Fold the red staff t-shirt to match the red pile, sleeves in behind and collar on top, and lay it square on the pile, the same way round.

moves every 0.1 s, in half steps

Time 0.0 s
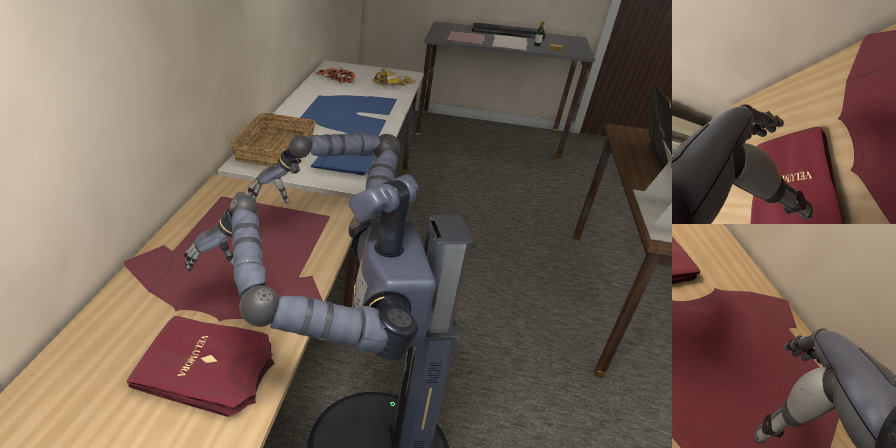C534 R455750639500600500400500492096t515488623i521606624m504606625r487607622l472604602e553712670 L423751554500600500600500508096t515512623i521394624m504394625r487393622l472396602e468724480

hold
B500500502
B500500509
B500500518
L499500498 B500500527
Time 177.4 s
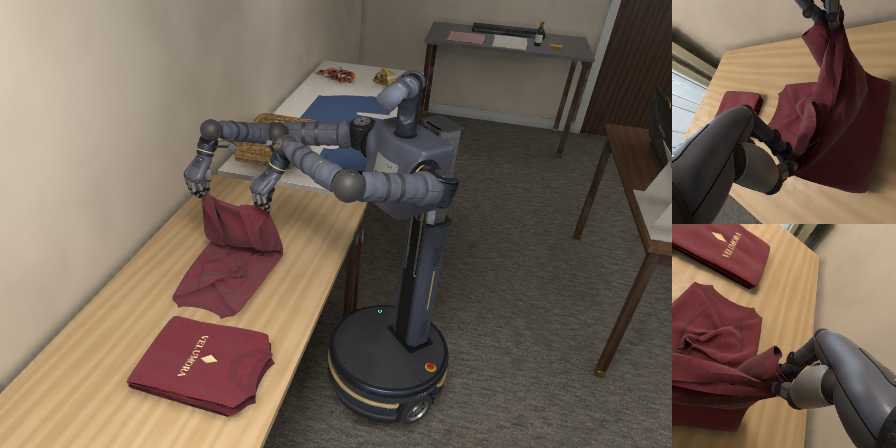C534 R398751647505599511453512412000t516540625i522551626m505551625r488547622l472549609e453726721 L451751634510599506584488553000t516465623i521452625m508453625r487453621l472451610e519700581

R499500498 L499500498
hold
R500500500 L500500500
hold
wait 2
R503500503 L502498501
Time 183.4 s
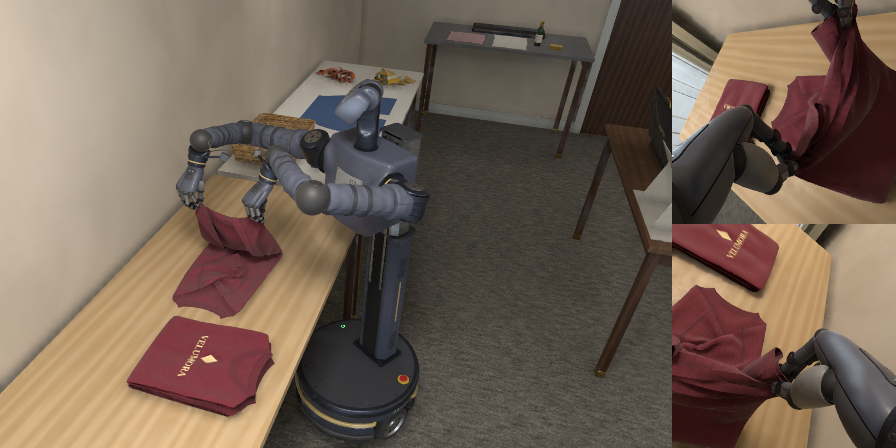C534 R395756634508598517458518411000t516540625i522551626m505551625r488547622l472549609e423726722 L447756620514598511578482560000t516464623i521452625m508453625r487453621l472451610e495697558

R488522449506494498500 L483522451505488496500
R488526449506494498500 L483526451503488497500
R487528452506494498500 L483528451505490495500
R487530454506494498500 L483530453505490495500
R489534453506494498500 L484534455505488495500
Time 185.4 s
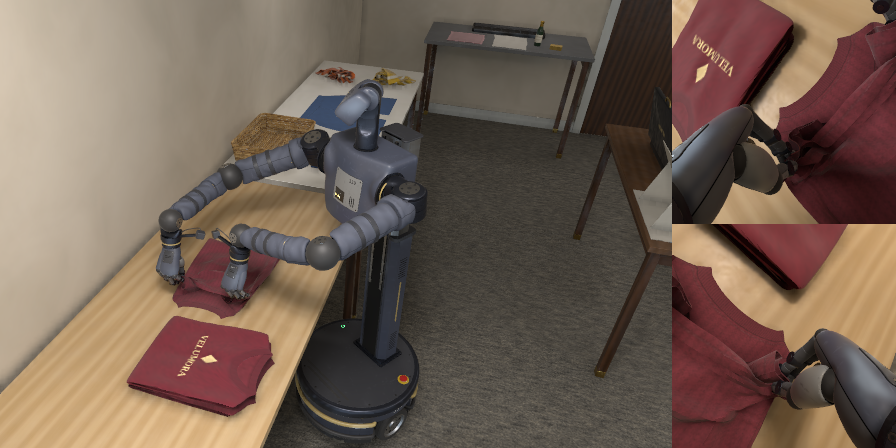C534 R384804595509591541482542411000t516540625i522552626m505551625r488547622l472549609e416746670 L435804581521591536546459579000t516464623i521452625m508453625r487453621l472451610e503730541

R487522489502496501500 L507526481502494499500
R492514494 L505514488
hold
hold
hold
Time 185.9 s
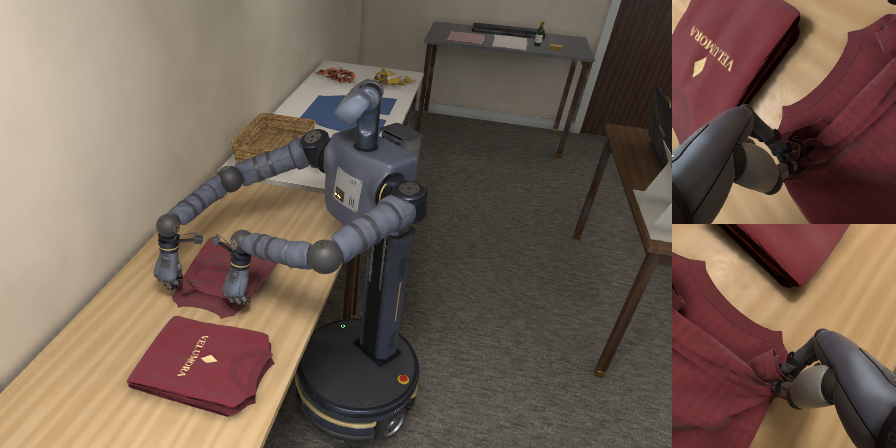C534 R383806594508591542482542411000t516540625i522552626m505551625r488547622l472549609e417746666 L435806579520591537544458579000t516464623i521452625m508453625r487453621l472451610e504732540

hold
hold
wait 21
R498502499 L499502496499500498500
R495506495 L500506494
R494508491 L502510491
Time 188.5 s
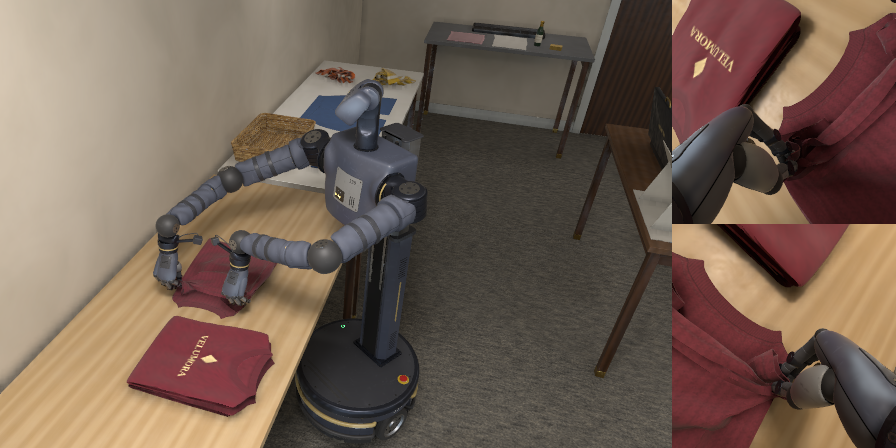C534 R382807594508591542482542411000t516540625i522552626m505551625r488547622l472549609e417747665 L435807578521591537544458579000t516464623i521452625m508453625r487453621l472451610e504732540

R493510489499500498500 L501510489500498500500
R494510491 L501508489
R494506493 L499506490500498500500
R497502497 L500504494
hold
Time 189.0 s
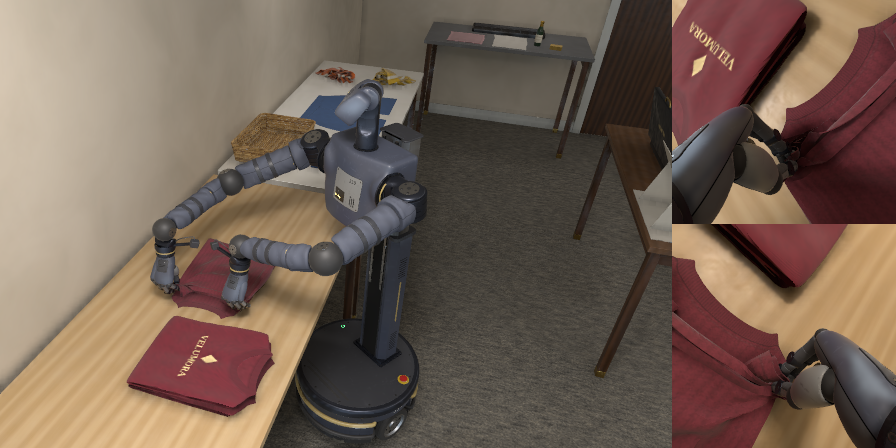C534 R380809592509591541483542411000t516540625i522552626m505551625r488547622l472549609e418747661 L435809576520591537543458580000t516464623i521452625m508453625r487453621l472451610e505734540

hold
hold
R500502500
Lt503471487
R500498500t503529486i497482492m499495497r499504500l499503501 L500498500t502475490i498514493m497506496r500496501l499497500
R500496500t501506496i498501499m499509500r499517502l497513502 L500496500t500494498i500493501m496491500r499485502l497486502
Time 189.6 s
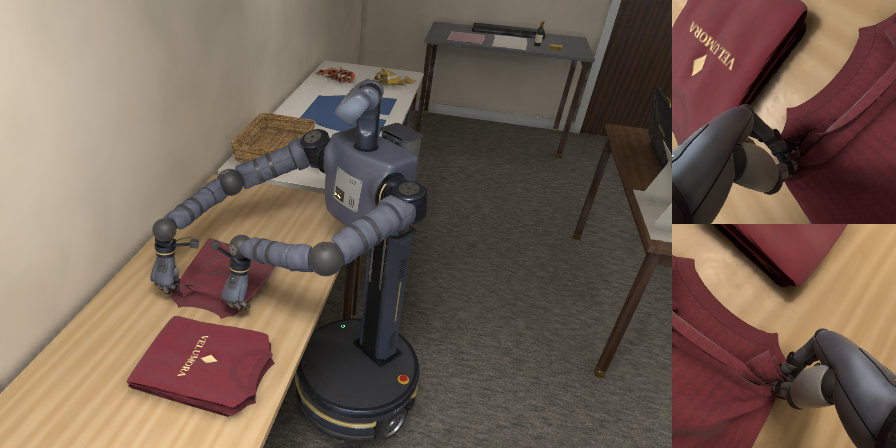C534 R380809592509591541483542411000t515540625i522552626m505551625r487548622l472550609e418747661 L436809576520591537543458580000t516464623i521452625m507453625r487452621l472451609e505734539

R499494498t500482500i499521500m499524501r499527501l499525501 L500496500t499516502i500475501m497473501r499476502l499473501
R499496496t500473501i500526500m500521501r500527500l501526499 L499496498t499524502i500472500m499469501r500475501l501472499e496490501
R499496496496498501500t500471501i500525499m500514500r501516499 L498496494498498501500t499525502i499475500m500478500r501485499
R501498496490498503500t500485500i500512499m500509499r501508498l501510499 L498498494493496504500t500512500i500489499m500490499r501492498l502491498
R498502492486498504500t500496499i500503499r501503499l501505499 L500500492488496508500r501495499
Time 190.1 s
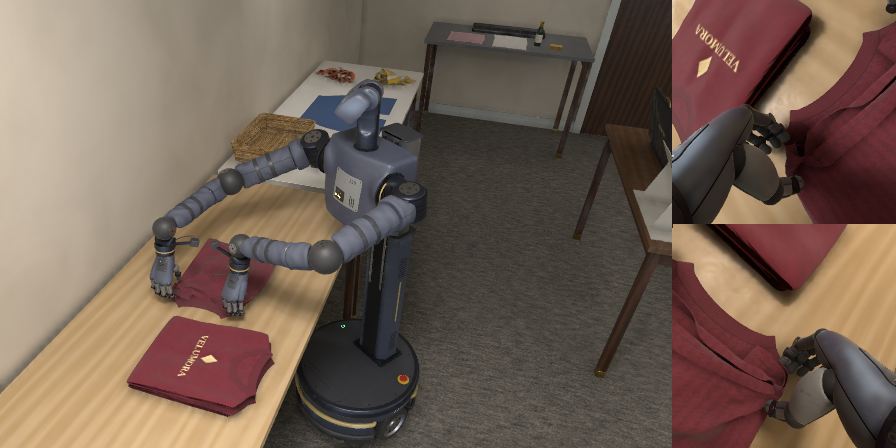C534 R380808591507592538483539409049t515514625i521580626m504575625r487578622l471580609e418747663 L435808575519592535542460582050t515486624i521421626m504422626r487424622l472419609e505732539

R495504483483496505500 L498502484484496509500
R494504477480498503500t500501500 L496506476482496509500t500499500r500497500
R494504479480498503500 L494506477482498509500t500499500
R495502481480498503500 L495502481482498509500
R495500483478498504500 L498500484482496509500
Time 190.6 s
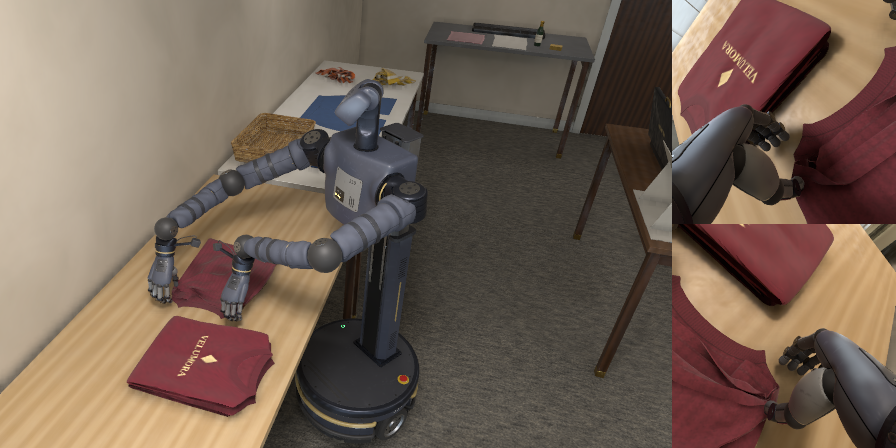C534 R378809585503598521484522404050t515514624i521579625m504579625r488580622l472582609e418750666 L434809569510598519542478588050t515486624i521421625m504421625r488420622l472418609e504730540

R498502484478498504500 L498500486482496509500
R496500486480498503500 L498500486482496509500
R497494488484496502500 L496494486486498508500
R496484486490496501500 L496486486
R501478487496496501500 L497478488496500501500
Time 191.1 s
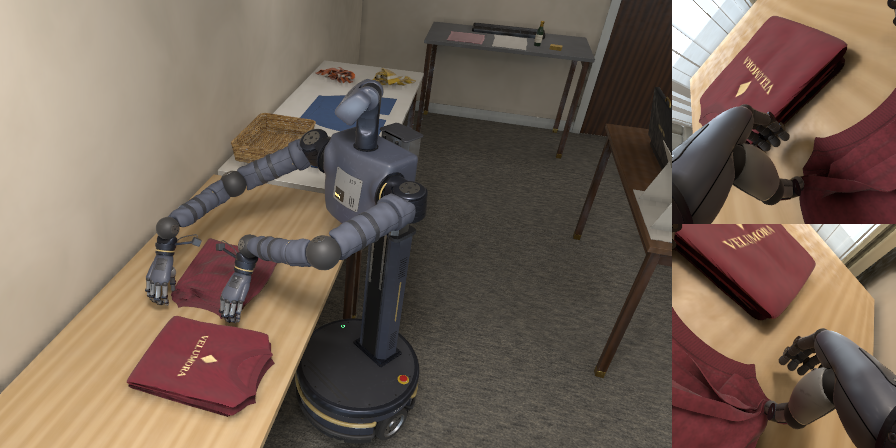C534 R377808580501600505487505401050t515514624i521579625m504579625r488580622l472582609e419753669 L432808564502600506541494591050t515486624i521421625m504421625r488420622l472418609e503729540

R501472489496496501500 L495470491494500502500e499478498
R503470497498496501500 L496470499e496476501
R505472505500496500500 L498474507502500499500
R509476512502496499500 L498476515
R511478518 L499478521501500498500
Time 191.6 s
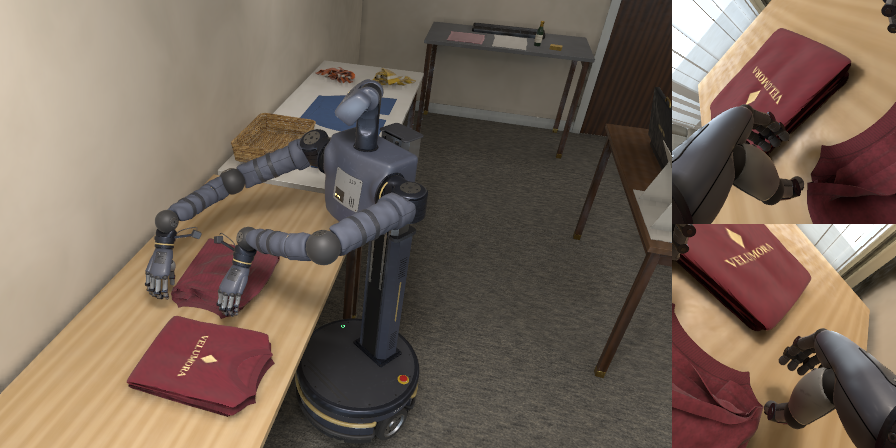C534 R379800580500600504491504401050t515514624i521579625m504579625r488580622l472582609e418751671 L431800565502600505541495591050t515486624i521421625m504421625r488420622l472418609e503724540

R516480527504498499500 L500480531503500497500
R520482534504496499500 L500480539
R516486527 L500486531502500499500
R508494512 L500494515
hold
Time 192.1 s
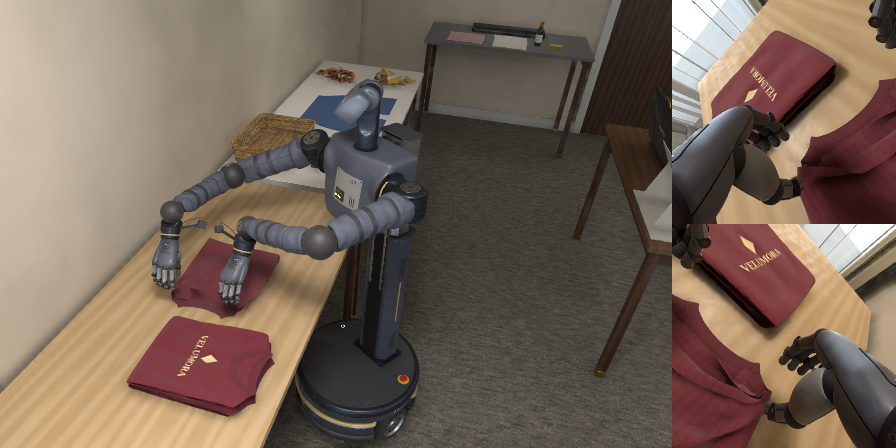C534 R382796587500600506493506400050t515514624i521579625m504579625r488580622l472582609e417750678 L431796572503600506541493591050t515486624i521421625m504421625r488420622l472418609e500723543

R499500498502500499500
hold
hold
hold
R500500500
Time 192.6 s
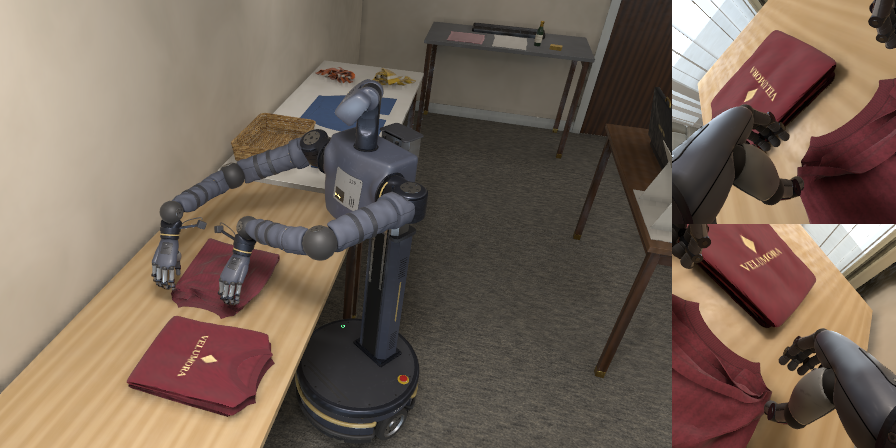C534 R382796587500600507493507400050t515514624i521579625m504579625r488580622l472582609e417750678 L431796572503600507541493591050t515486624i521421625m504421625r488420622l472418609e501723543

R500500500
L501500502
L501500502
hold
hold
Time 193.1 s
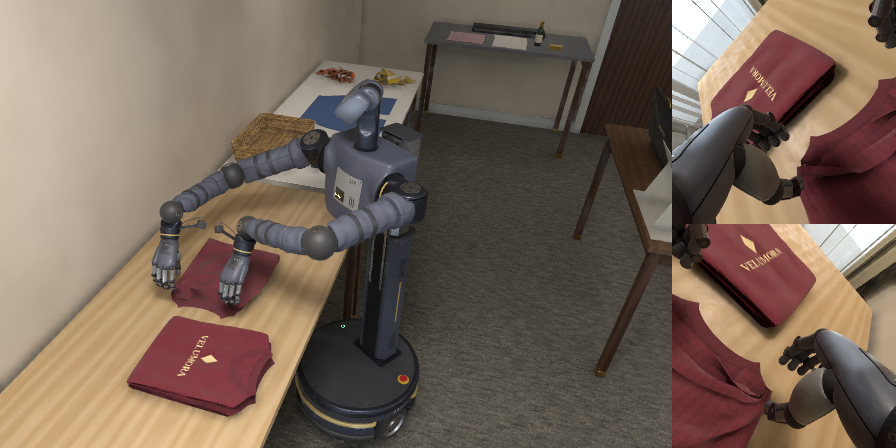C534 R382796587500600507493507400050t515514624i521579625m504579625r488580622l472582609e417750678 L431797572503600507541493591050t515486624i521421625m504421625r488420622l472418609e500723543

R499506502t500505500i500495500m500495500r500495500l500495500 L501508498t500495500i500505500m500505500r500505500l500505500
R499514504 L501516498500498500500t500491500i500504500m500502500
R499522504502502499500t500501500i500499500m500500501 L501522498t500497500m500503500r500503500
R499526504t500508499i500497500m500499500 L500524500502498499500t500493499i500504500m500503500r500502500
R499528504t500501500i500499500m500499500 L500528500t501484497i499510499m500506499e497508505
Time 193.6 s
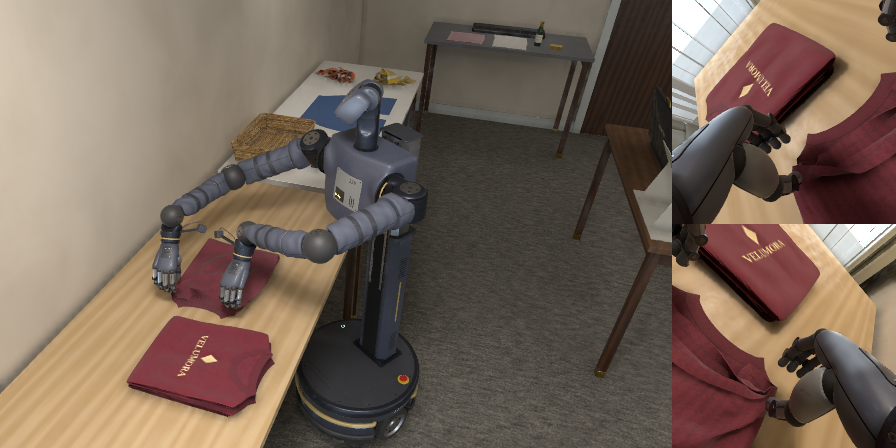C534 R382802588501600508492508401040t515520624i521575625m504576625r488575622l472577609e417751678 L432802572504600508539492592037t515478624i521427625m504425625r488425622l472423609e500726544

R499528504502502499500t500505499i500497499m500497499e502502501 L502530499502498499500t500501500i500501500m500501500e497510505
R499528504t500498500i501500500m500499500 L500528500i500497500
R501528504i500501500 L500528500502498499500
R503530503502500499500 L502528501
R501526504 L500526500
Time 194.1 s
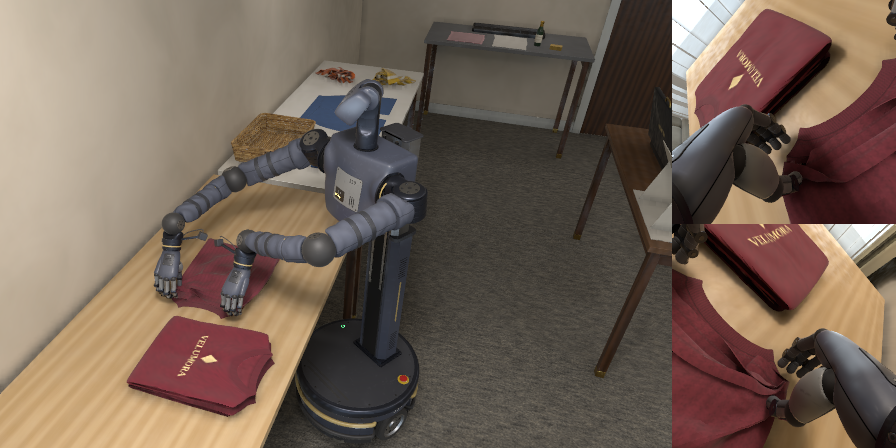C534 R382810589501600509491509401040t515520624i521574625m504575625r488575622l472577609e418753678 L432810572504600509538490592039t515480624i521426625m504426625r488425622l472423609e500730545

R501522502 L501524502
R501518502 L502518501
L502508501
R500502500 L500502500t500501500
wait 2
Rt500500501
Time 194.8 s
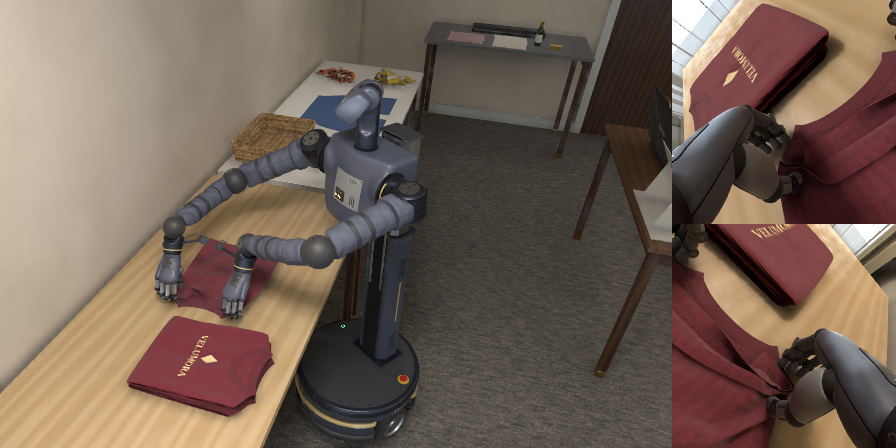C534 R382813589501600509491510401040t515519624i521575625m504575625r488575622l472577609e419755677 L432813572504600509538490592040t515480624i521426625m504426625r488425622l472423609e500733546

R500504500 L500504500
R500506500 L500508500
R502506499 L500512500
R502506499 L500512500t499501501
R500508500t501500500 L502512501
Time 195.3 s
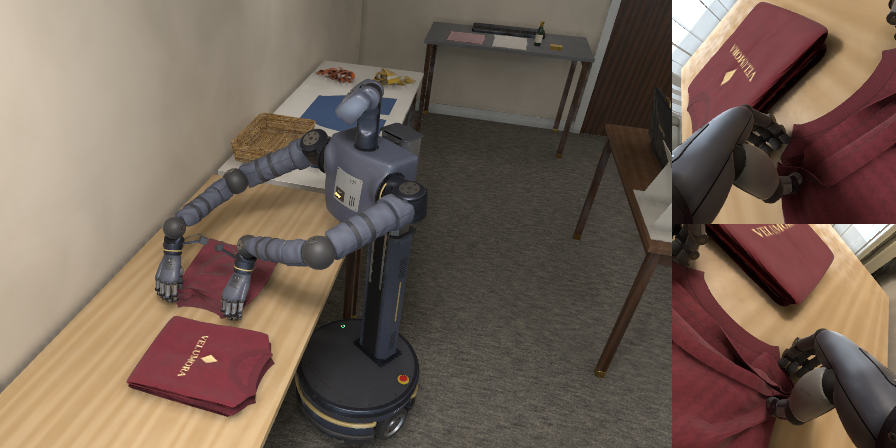C534 R382813589501600509491509401041t514519625i521575625m504575625r488575622l472577609e419755677 L432814572504600509538490592040t515481624i521426625m504426625r488425622l472423609e500734546

R498510501 Lt500501501
R500510500
L502510499
R501512502t501501499
Rt502501499
hold
R500512500
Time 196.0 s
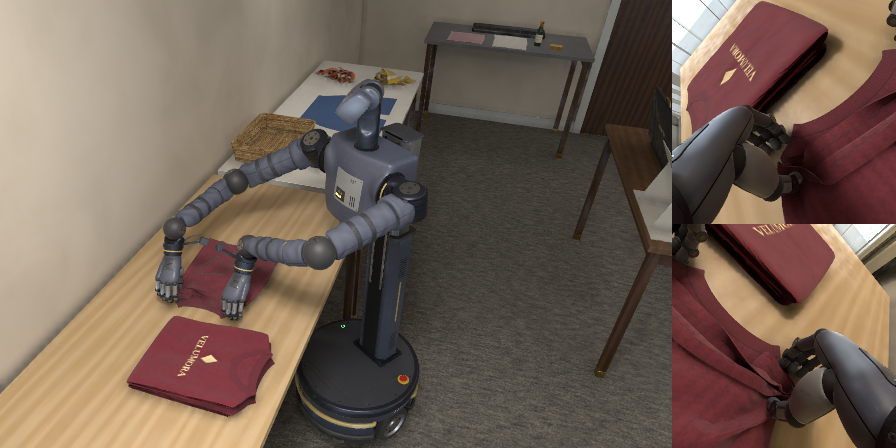C534 R382814589501600510491510401041t514519624i521575625m504575625r488575622l472577609e419755677 L432814572503599510538490592040t515480625i521426625m504426625r488425622l472423609e500734546

Rt501502500i500499500m500499500r500495500l500494500 Lt500502500
Rt501507500i500497500m500498500
Rt501510499i500496499m500497499 L500512500
Rr500498500 Lt499503500
Rt501507500i500498500r500498500l500498500
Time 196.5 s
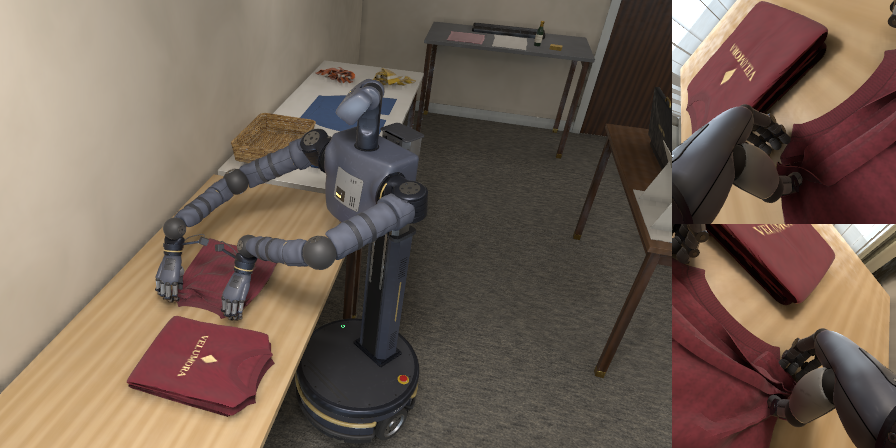C534 R382814589501600510491510401035t514522624i521571624m504572624r488569622l472571609e419755677 L432814573503599510538490592040t515481624i521426625m504426625r488425622l472423609e500734546

Rt501504500i500500501
Rt501502500i500501501m500500501
Rm500499501r500498500l500499500
Rt501506499i500498499m500498500 Lt500498501i500504500m500504500r500505500l500505500
R499512502500500500500t502517497i500493499m500495499l501499500 L501510504t500497500m500505500l500506500
R499514504502500499500t503529492i500487497m500492498 L504510505499498498500t500496500i500504500m500505500r500505500l500506500
R500514506t504534488i500484496m500491497r500499500l500498500 L504512505501498498500t500496500i500504500m500505500r500506500l500505500
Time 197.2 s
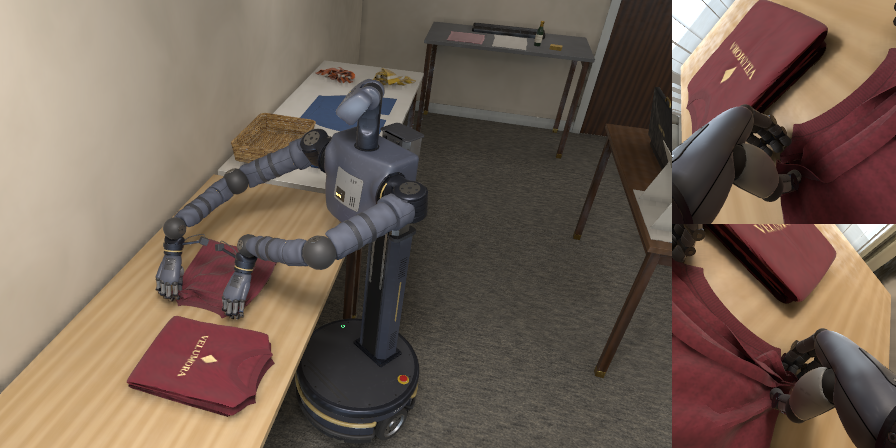C534 R382814590501599511491511401014t515535621i521562623m504567624r488567622l473569609e419755677 L432814573504599510537489592032t515477624i521430625m504431625r488431622l472429609e500734546

R501512504504500499500t504529489i500486496m500491497r500497500l500497500 L501512504501500498500i500504500m500505500l500505500
R501510504t503518493i500490497m500491498r500495500l500495500 L503510503501500498500t500498501i500504500m500505500r500506500l500505500
R501510504504500499500t502515494i499489496 L504512505503500497500t501497501i500504500m500505500r500506500l500505500
R500512506506500498500t502516493i499487496m501492498r500496500l500496500 L504512505505500496500t500497500i500505500m500505500r500506500l500505500
R500512508508500498500t502516493i499486496m501491498r500496500l500496500 L504512505505500496500t500496500i500505500m500505500r500506500l500505500
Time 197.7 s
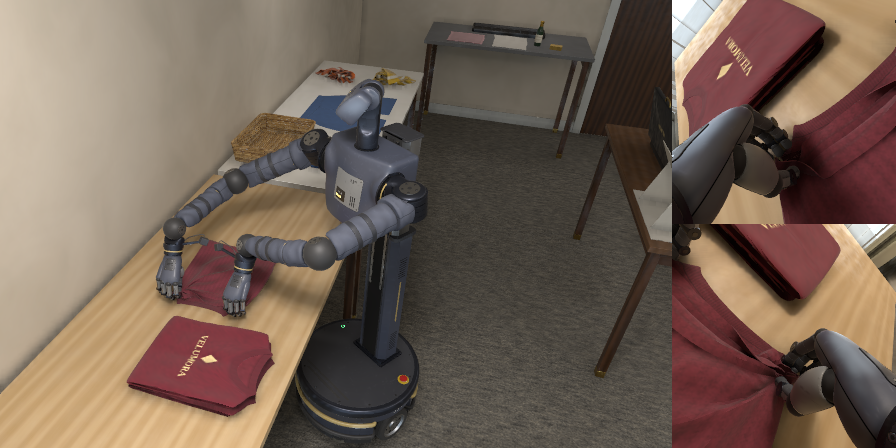C534 R382814591501599514491514401002t516545619i521561624m504562624r488561622l472563609e419755677 L433814574506599515537484592020t515472624i521436625m504438626r488440622l472437609e500735546

R500512508510500497500t502517492i499485495 L504512505505500496500t500496500i500505500m500506500r500506500l500505500
R500514508510500499500i499484495m500491498r500497500l500497500 L504512505507500496500i500505500m500506500r500506500l500505500
R498514509510500499500t503519491i499483494m500491497r500498500l500497500 L504514505507500496500t500497501i500505500m500506500r500506500l501505500
R498514509510500497500m500491497r500498500 L504514505505502496500t500496501i500506500m500506500r500506500l501505500
R498516507t503520490i500483494m501491496r500498500 L503514503503502497500t500495500i500506500m500507499r500506500l500505500
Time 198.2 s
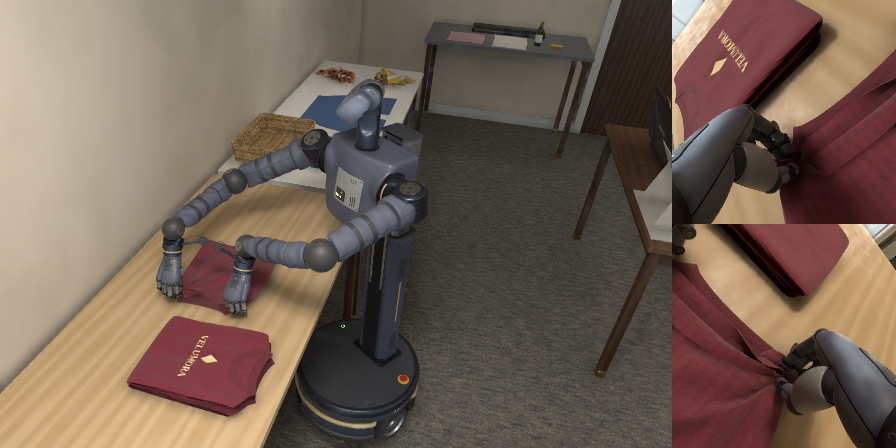C534 R382814592502598521491521403001t516545620i520561624m503560625r488557622l472558609e419753674 L433814575507598520537479591011t515469625i521441626m504445627r487449622l473445609e501735545

Rl500499500 L501514504t500493500i500507500m500507499r500505499l500505500
Lt500497499i500508499m501508498l500505500
Ri499482494m500490497 Lt500497499i500509499
Rt503521490r500499500 Lt501481494i499510496m501507496
R500514506i499482493m500490496l500499500 Lt503467488i498516493m501509495l500501500
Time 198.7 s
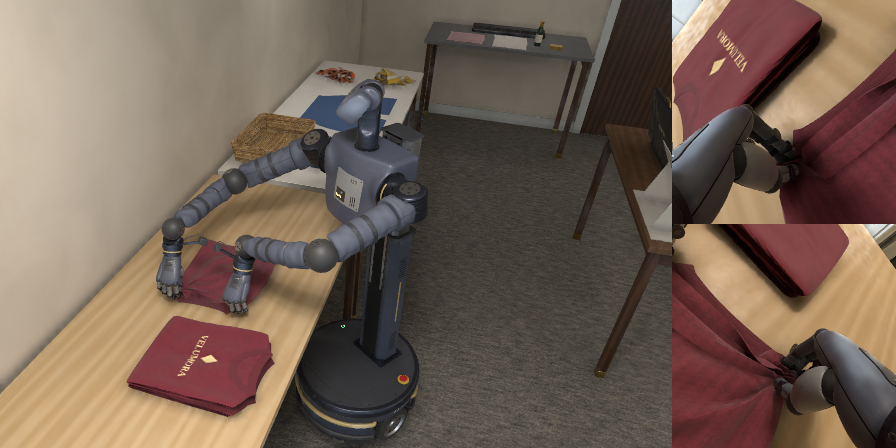C534 R382814592502598521491521403001t516544620i520560625m503559625r488555622l472558609e419753674 L433814575508598520537478590005t515469625i521449626m504449626r487453621l472451609e501735545

Rt503523489i500481493m501490496r500498500l500498500 Lt505458481i498519490m501511493
Rm501489496 Li498518491m501512494
L502512501499500498500t505460481
R498516507r500499500l500499500
Rt503524488i499480492
Rm501489495l500499500
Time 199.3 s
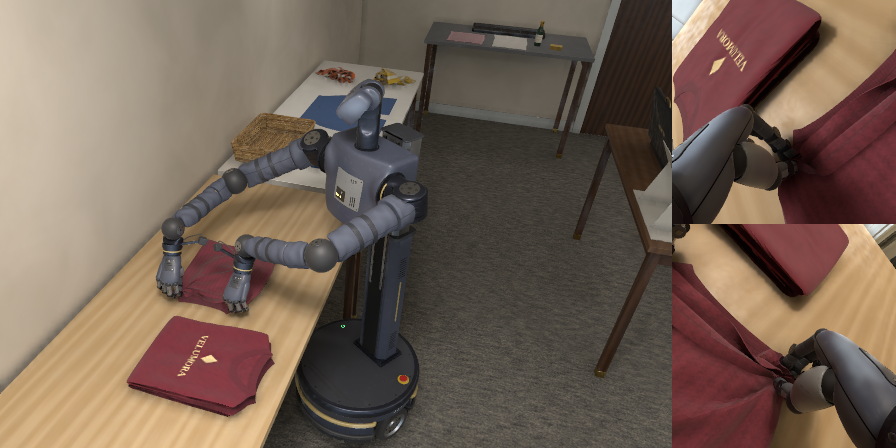C534 R382814592502598521491521403001t517544621i522560625m503559626r488553622l472555609e419753674 L433814576508598520537478590002t515465625i520448626m509448627r487453621l472451609e501735545

Ri498480492r500499500
R501516504504500499500m501488495
R501514504 L501512502
R500508506t502525487 L501504504
R500498506502500499500l500499500 L501496504
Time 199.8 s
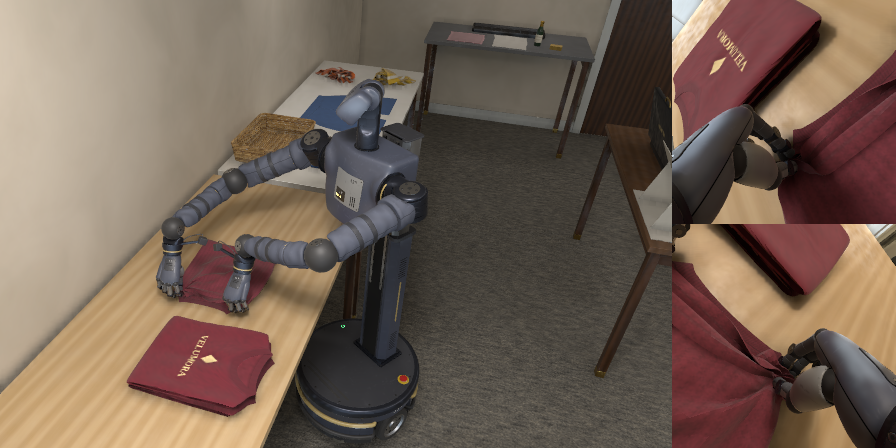C534 R382814592502598522491522403000t518544621i523560626m503559626r488552622l472555609e418753674 L433814576508598520537478590002t515465625i521448626m509448627r487453621l472451609e501735545

R500488506500500500500 L501486504498500499500
R500476506r500499500 L504476505
R502468506498500501500i497479492 L502470506498500501500
R501466504m501489495 L501468504497500503500
R501468502498500501500t502526487 L501468504
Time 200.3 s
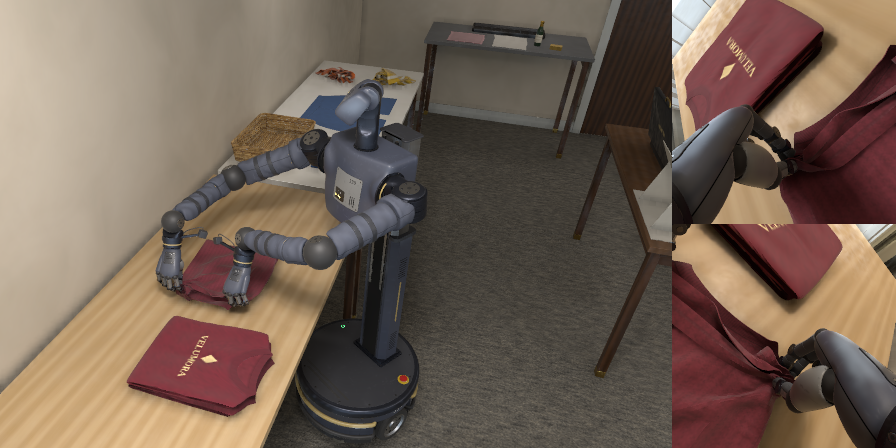C534 R382807594502598521491521403000t518544622i523560626m504558626r488551622l472554609e417751678 L433808577508598518537480591001t515464625i521448626m509448627r487453621l472451609e501732544

R501470502i497478491l501499500 L501468502498500501500
R501470504m501488495r500499500 L501470504
R501472504498500501500 L501474504498500501500e496480501
R502476501t501527486m501487494 L502478501e496482501
R501482502l500499500 L502482501e499486498
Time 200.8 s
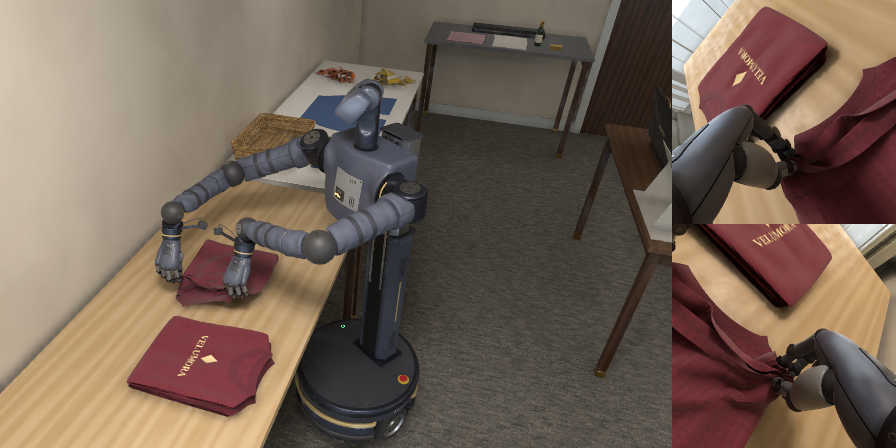C534 R382800595501598519491519402000t518544622i525560626m504558627r488551622l473553609e416748680 L434800578507598516537482591001t515464625i521448626m509448627r487453621l472451609e500727544

R501490502 L501490502
Rr500499500
hold
hold
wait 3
R502502499
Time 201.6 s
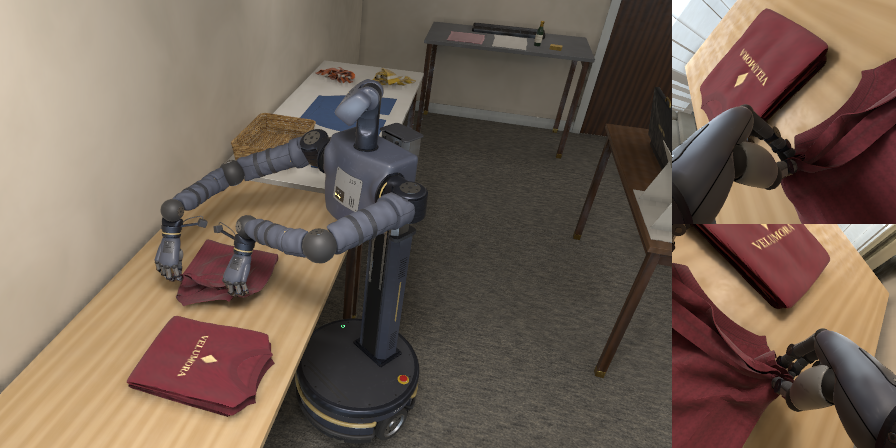C534 R382798595501598519491519402000t518544622i525560626m504558627r488550622l473552609e416748680 L434798578507598517537482591001t515464625i521448626m509448627r487453621l472451609e500726544

hold
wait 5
R500500500
R500504500498502501500 L501508498
R502510501 L501516498
R503514503498504499500 L499522496
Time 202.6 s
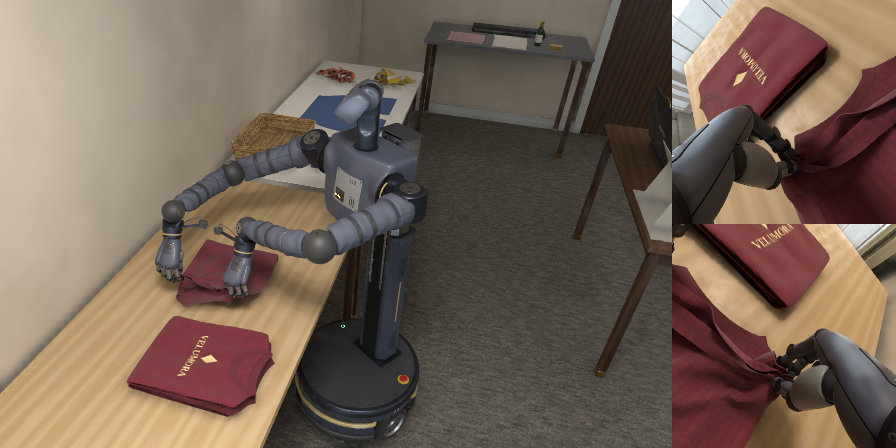C534 R383800595501598519490519402000t518544622i525560626m504558627r488550622l473552609e416749681 L434800578507598517537482591001t515464625i521448626m509448627r487453621l472451609e500727544

R503516503496504499500 L499526496502500499500
R504516505496504501500 L499530496
R505518505496504501500 L499530496
R505516503496504501500 L499528496502502499500
R504516505498504499500 L499526496
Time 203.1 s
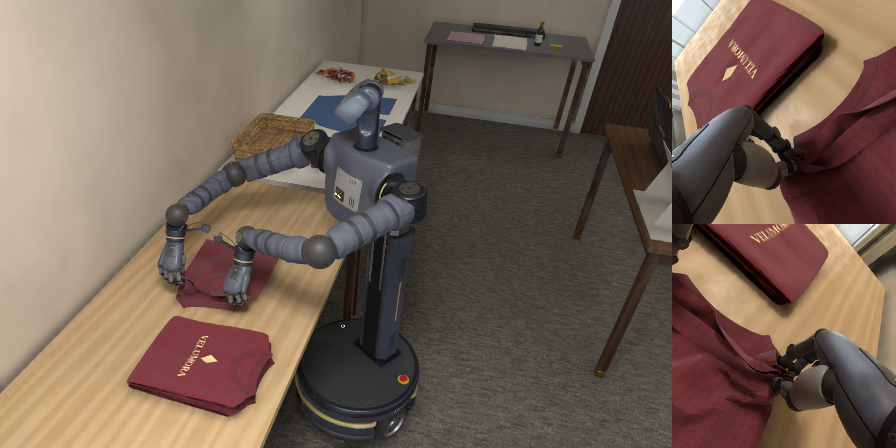C534 R384804596502599515486515402000t518544622i525560626m504558627r488550622l473552609e418751684 L433808577508598518537480591001t515464625i521448626m509448627r487453621l472451609e501732544

R503514503498504499500 L499524496
R502512501 L501520498
R502506501498502501500 L502510499
hold
R500500500 L500500500
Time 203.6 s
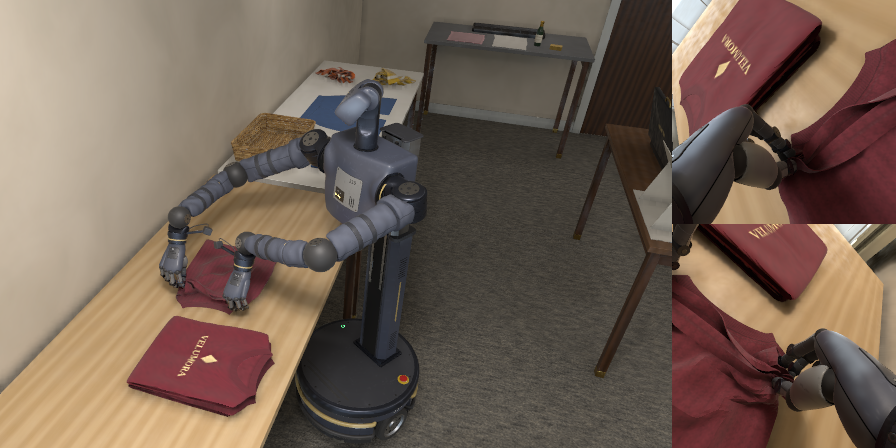C534 R384807596503599513484513402000t518544622i525560626m504558627r488550622l473552609e418753686 L433812576508598518537480591001t515464625i521448626m509448627r487453621l472451609e501734545

R500500500 L500500500502500499500
hold
hold
hold
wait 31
R502506499492498502500
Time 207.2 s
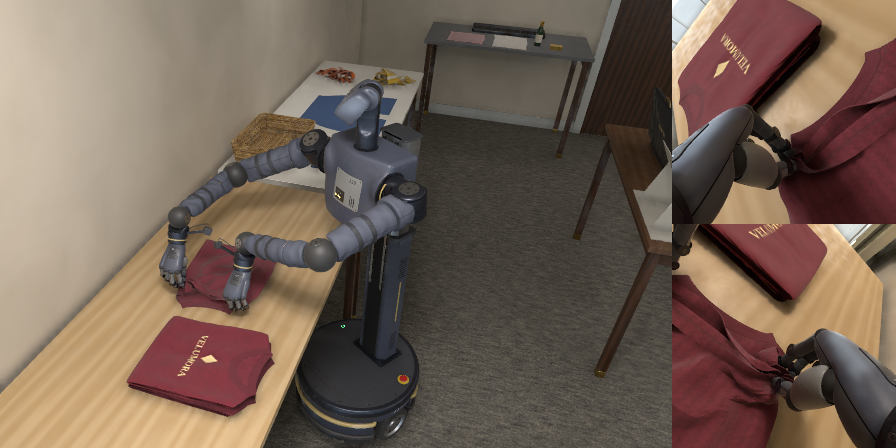C534 R384807596503599513484513402000t518544622i525560626m504558627r488550622l473552609e418753686 L433812576508598519537479591001t515464625i521448626m509448627r487453621l472451609e501734544

R503510497483496505500
R504514499476496504500
R504518499472496503500
R503516497474496505500
R501514498479498506500
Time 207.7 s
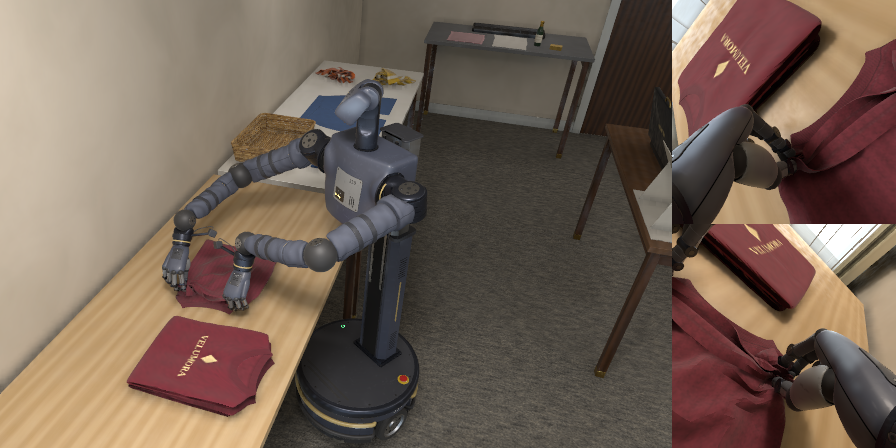C534 R385811595499600492487492401000t518544622i525560627m504558627r488550622l473552609e422758693 L433812576508598519537479590001t515464625i521448626m509448627r487453621l472451609e501734544

hold
R502502499496500499500
R502500499
hold
hold
R499498498t500521489i495482492m501490494r499504500l499503501
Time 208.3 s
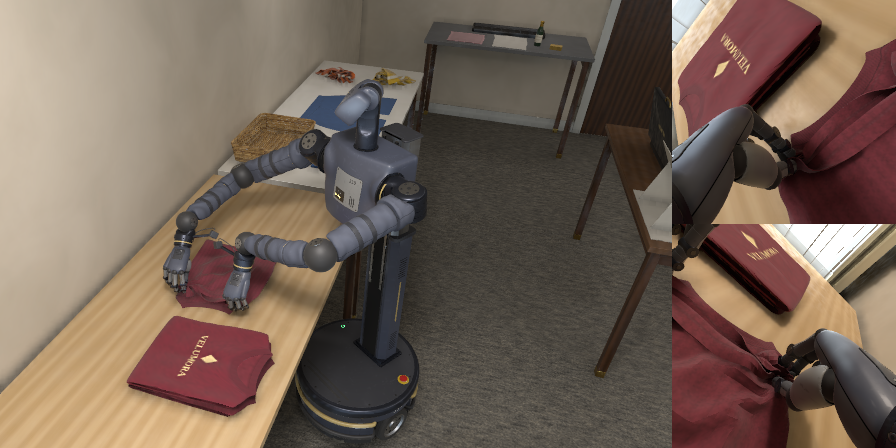C534 R385812594498599486488486402000t518544622i525560627m504558627r488550622l473552609e423759695 L433812576508598519537479591001t515464625i521448626m509448627r487453621l472451609e501734544

R500496494500498500500t498500498i496496497m500504498r499515501l496514502e495492495
R500494492t497477502i496514499m500517499r499525501l499524501
R498496494t497470503i498517499m500515499r500526500l501525500
R500498494t498469503i499520500m500515500r501516499
R500500494t499484501i500510500m500508500r501507499l502508499
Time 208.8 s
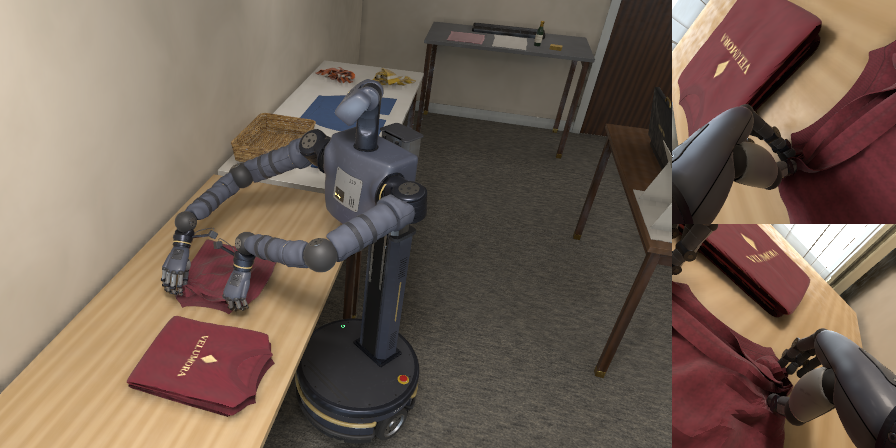C534 R385811593498599486488486402042t515519625i521576625m504574625r487578622l472579610e422758694 L433812576508598519537479591001t515464625i521448626m509448627r487453621l472451609e501734544

R498500494t500491499i500503500
R498500494
R498500492
R500500492t501499500
R500498494
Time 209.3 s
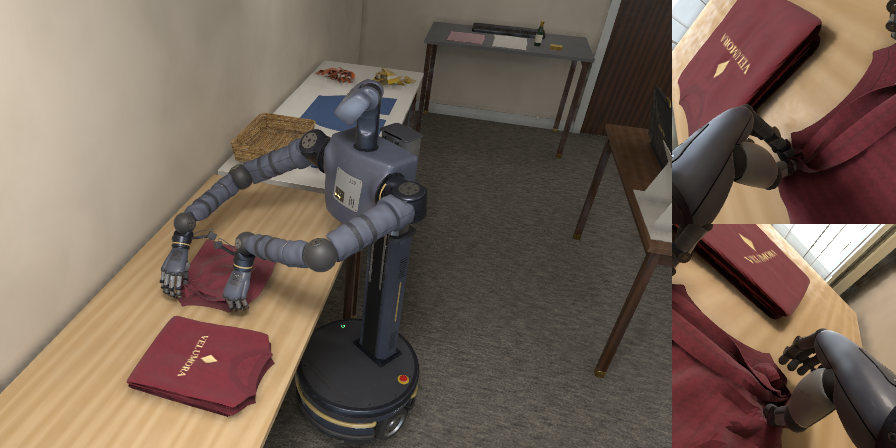C534 R385811591498599486488486402054t515510624i521580625m504579625r488579622l473582610e422758691 L433812576508598519537479591001t515464625i521448626m509448627r487453621l472451609e501734544

R500498494t501502501
R500498492
R498498492t500503501
R498498494
R498500494t500502500
